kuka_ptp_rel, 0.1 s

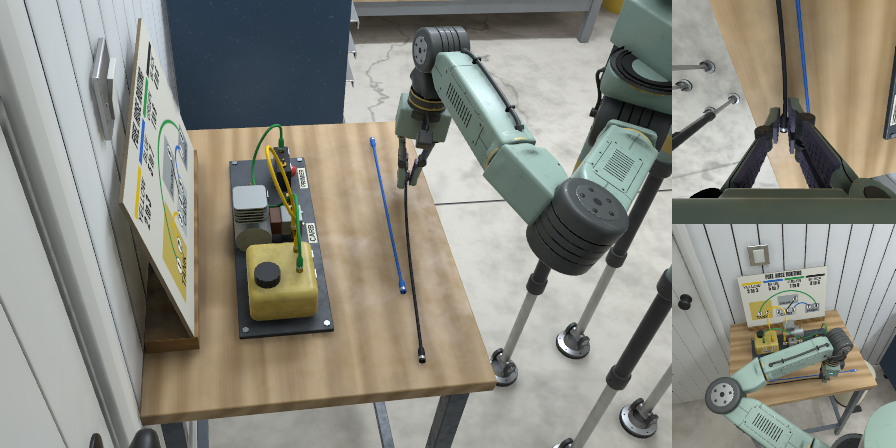R joints -39 98 74 135 -102 -96 23, 530 -163 48, 9 0 -100, 86 -51 8, 9. Torso joints 590. Base. Camera 1091 602 845, -34 -62 -70, -90 44 5

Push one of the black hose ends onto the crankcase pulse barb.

PTP_REL {A1 2.78, A2 2.61, A3 -0.32, A4 0.67, A5 3.44, A6 -0.15, A7 0.06}
GRIP(0.4)
